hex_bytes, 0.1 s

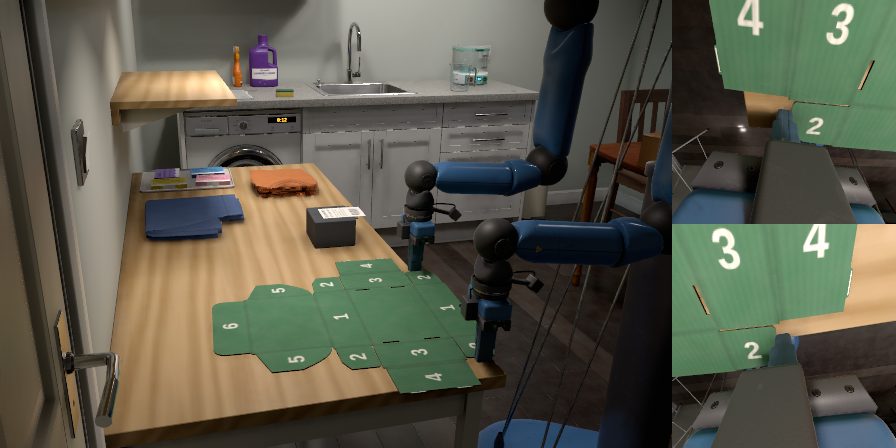R 198 613 1388, -1 100 1, -27 -1 96, 0. L 277 614 996, 0 100 -1, -11 1 99, 0. Base. Camera 626, 0 34 94, 100 -1 0

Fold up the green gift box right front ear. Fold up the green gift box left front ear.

7FE7FD7DA80C83D7EAFFF7FE8007DA8038567FCFFF800800800
